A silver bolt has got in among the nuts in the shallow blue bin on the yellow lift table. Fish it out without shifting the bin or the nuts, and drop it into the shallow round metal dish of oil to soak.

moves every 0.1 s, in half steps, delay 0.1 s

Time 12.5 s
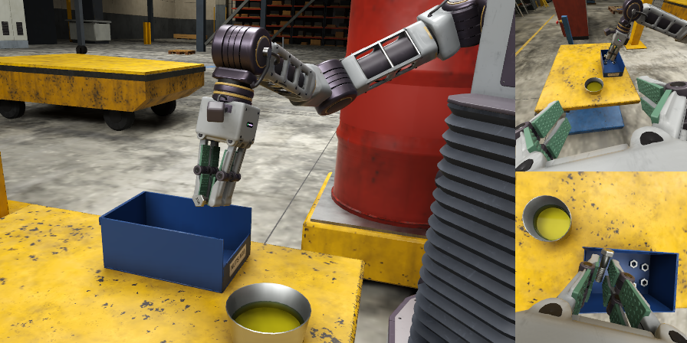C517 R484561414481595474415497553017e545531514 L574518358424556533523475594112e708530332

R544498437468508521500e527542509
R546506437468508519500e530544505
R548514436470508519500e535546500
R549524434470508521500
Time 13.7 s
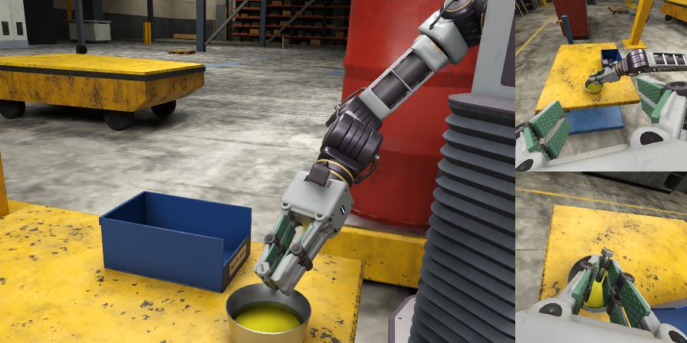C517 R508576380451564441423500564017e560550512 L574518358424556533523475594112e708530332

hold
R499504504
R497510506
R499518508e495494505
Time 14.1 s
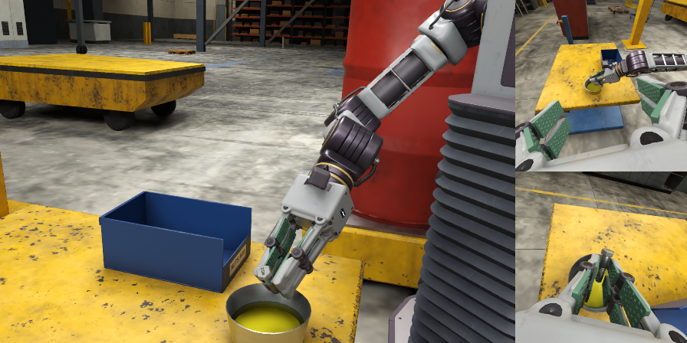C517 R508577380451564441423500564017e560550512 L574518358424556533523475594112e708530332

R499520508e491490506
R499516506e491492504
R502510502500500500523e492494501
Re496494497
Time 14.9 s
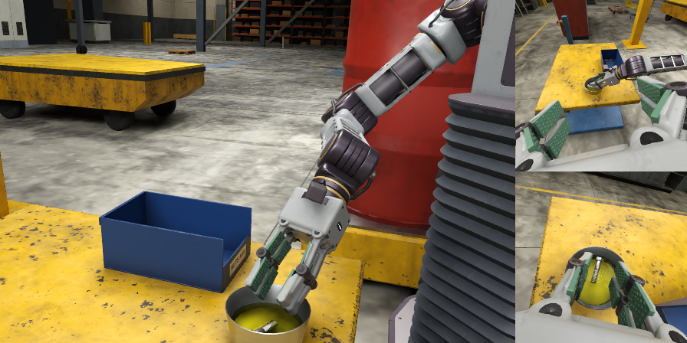C517 R507582381451564441423500564040e558548514 L574518358424556533523475594112e708530332

R503464507500500500506
R508442512
R515422519500500500540
R521410528500500500540
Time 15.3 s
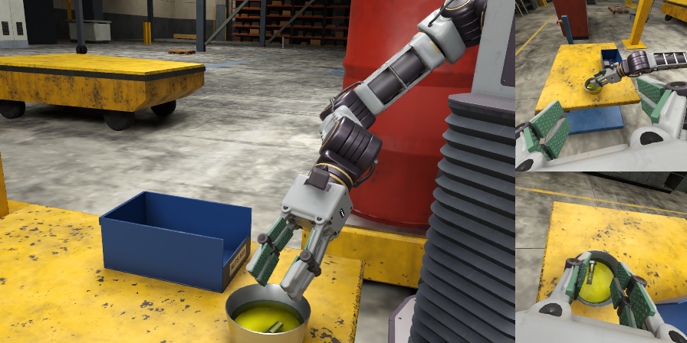C517 R508576382451564441423500564046e556546515 L574518358424556533523475594112e708530332

R526408533500500500540
R526418535500500500540
R525432533
R522450526
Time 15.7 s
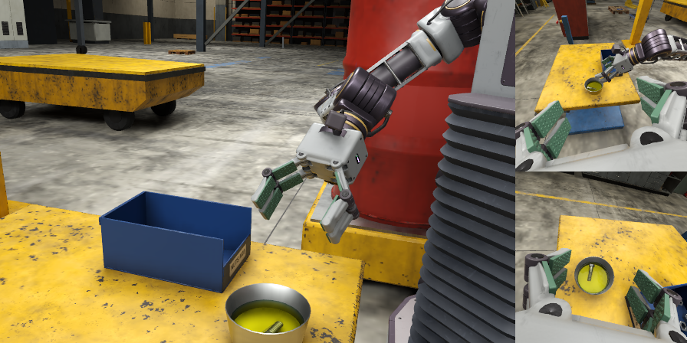C517 R513557389451564441423500564109e553543521 L574518358424556533523475594112e708530332

R515468519
R508484512
R503492505
hold
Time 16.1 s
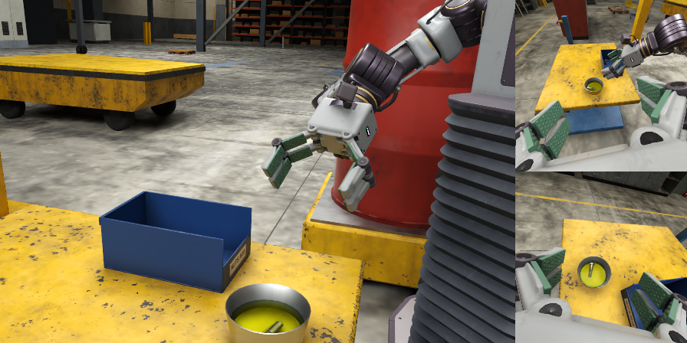C517 R517550393451564441423500564112e552541523 L574518358424556533523475594112e708530332

hold
hold
hold
hold
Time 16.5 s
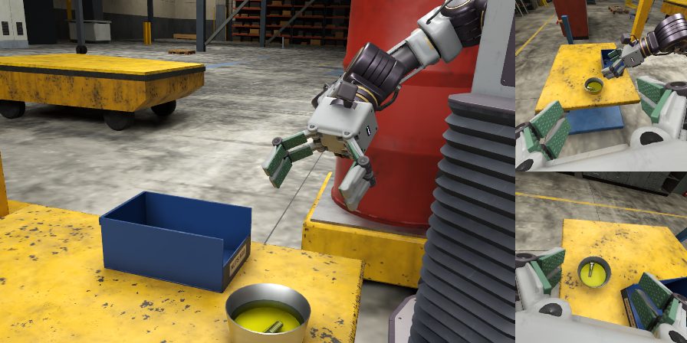C517 R517550393451564441423500564112e552541523 L574518358424556533523475594112e708530332

hold
hold
hold
hold
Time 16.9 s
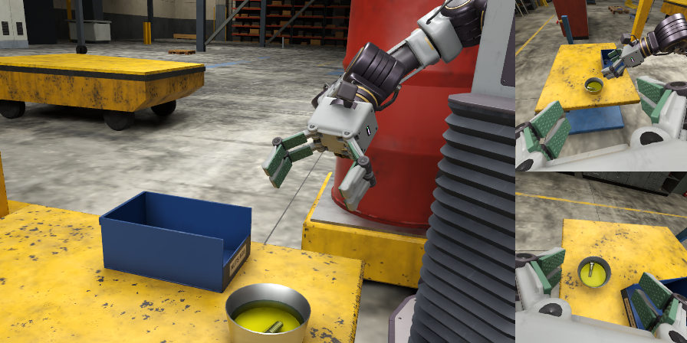C517 R517550393451564441423500564112e552541523 L574518358424556533523475594112e708530332

hold
hold
hold
hold
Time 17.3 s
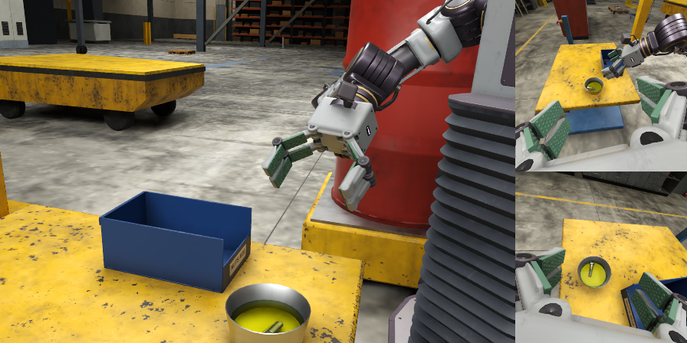C517 R517550393451564441423500564112e552541523 L574518358424556533523475594112e708530332

hold
hold
hold
hold
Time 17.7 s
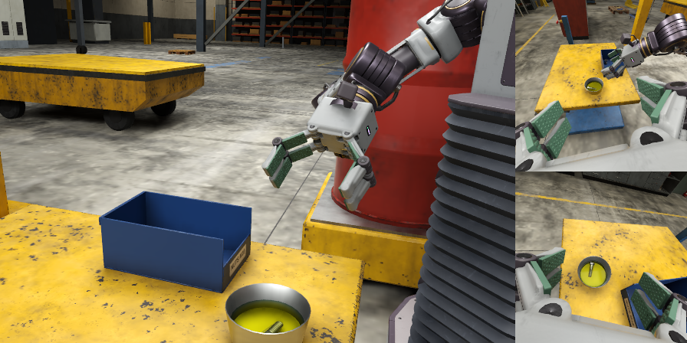C517 R517550393451564441423500564112e552541523 L574518358424556533523475594112e708530332

done
